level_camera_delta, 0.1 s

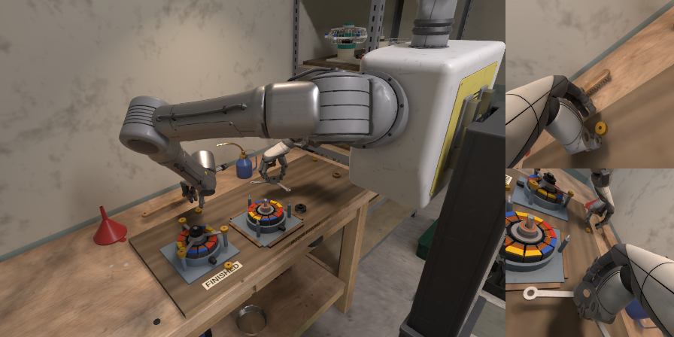R 58 601 1041, 0 100 1, -99 0 -10, 36, tips 14 21 134, 26 73 135, 6 73 135, -11 44 64. L -239 639 947, 0 100 0, 67 0 -74, 39, tips 14 -23 134, 25 -78 135, 7 -78 135, -11 -43 72. Base. Camera 709, -2 47 88, 100 4 0

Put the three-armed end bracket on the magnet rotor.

R491471464499469499485t501522495i498488497m500491497r500501498 L500500500t500500500i500500500m500501500r500501500 B500500500
